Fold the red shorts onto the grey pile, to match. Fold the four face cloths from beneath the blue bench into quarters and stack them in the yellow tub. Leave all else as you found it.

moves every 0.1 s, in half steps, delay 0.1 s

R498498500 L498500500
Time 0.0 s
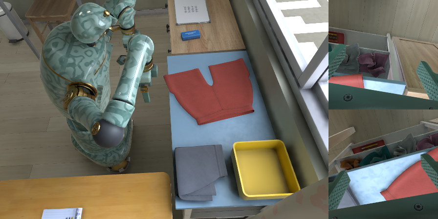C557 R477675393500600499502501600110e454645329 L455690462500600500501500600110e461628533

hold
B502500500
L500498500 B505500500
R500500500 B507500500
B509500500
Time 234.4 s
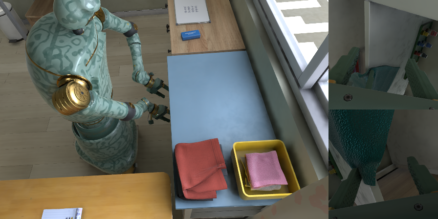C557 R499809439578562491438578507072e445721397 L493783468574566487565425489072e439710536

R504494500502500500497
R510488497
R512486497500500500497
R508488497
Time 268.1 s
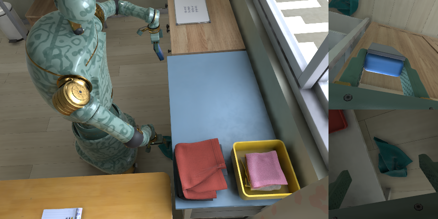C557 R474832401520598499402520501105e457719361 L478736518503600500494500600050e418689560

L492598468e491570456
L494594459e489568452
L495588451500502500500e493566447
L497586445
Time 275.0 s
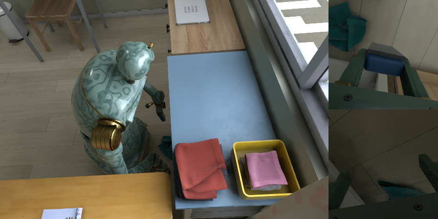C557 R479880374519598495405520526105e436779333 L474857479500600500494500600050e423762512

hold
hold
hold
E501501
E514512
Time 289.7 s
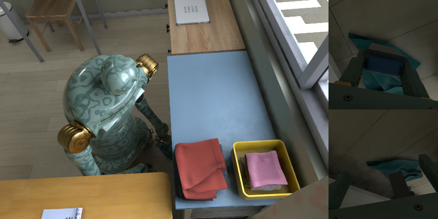C557 R463876377526591533415506552105e404777329 L482885420503597478417515553050e443777463

L510514477493466505500e516508480
L511514475493466505500e514508478
L510512477495464505500e516506480
L510512477495464505500e514506478
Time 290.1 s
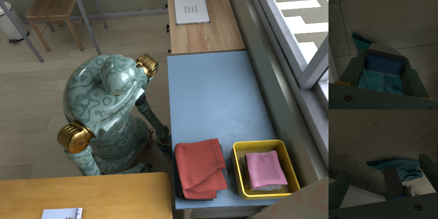C557 R463875377526591533415506552105e404777329 L484888415506597475406514530050e446778459

L510512477493466505500e514506476
L510512477495466505500e516506479
L510514479495468505500e522506480
L505526485497480504500e535508478
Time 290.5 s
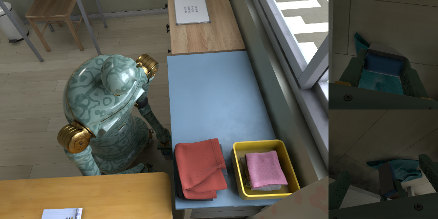C557 R463875377526591533415506552105e404777329 L486891410509596473401511505050e450779454

L503536492e547508474
L500542498
L498540500
L500526502502500500500
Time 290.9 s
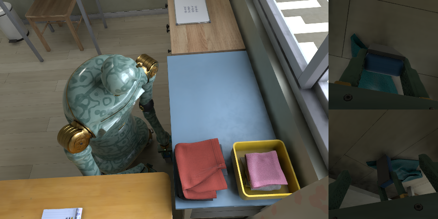C557 R463875377526591533415506552105e404777329 L487899409510596473401510499050e459781449

hold
hold
hold
L506504499500500510500
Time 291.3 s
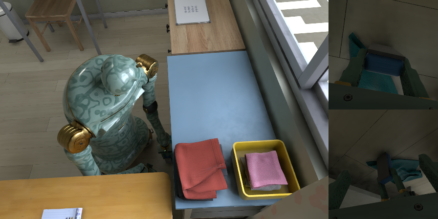C557 R463875377526591533415506552105e404777329 L487901409510596473400510499050e465781445

L514510502499502518500
L513508504499502514500
L507502505
hold
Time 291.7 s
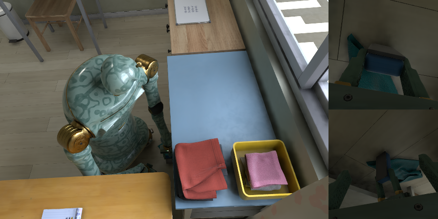C557 R463875377526591533415506552105e404777329 L489902409501596473400501499050e474781442

hold
L502502523
L501502539
L499502551
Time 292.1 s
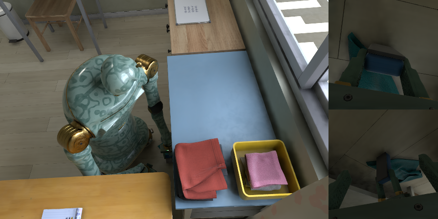C557 R463876377526591533415506552105e404777329 L489902411501596472400501499050e473781444

L499504551
L499506553
L499506553
L500506555
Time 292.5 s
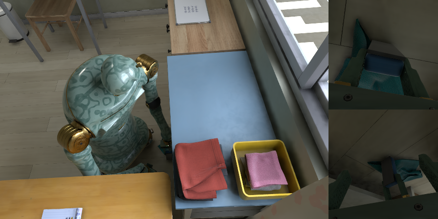C557 R463875377526591533415506552105e404777329 L489901419501596471400501500050e469782453

L501508553
L501506551
L499506553
L501506551
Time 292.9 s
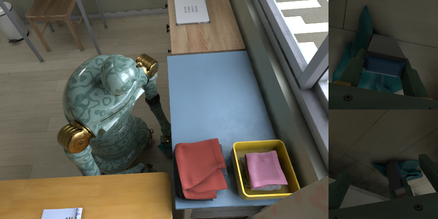C557 R463875377526591533415506552105e404777329 L489901428501596471400501500050e468781460

L499506549
L500504533
L499504518
hold
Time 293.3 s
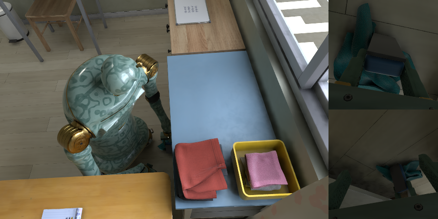C557 R463875377526591533415506552105e404777329 L488902435501596472400501500050e468781464

hold
hold
hold
hold
hold
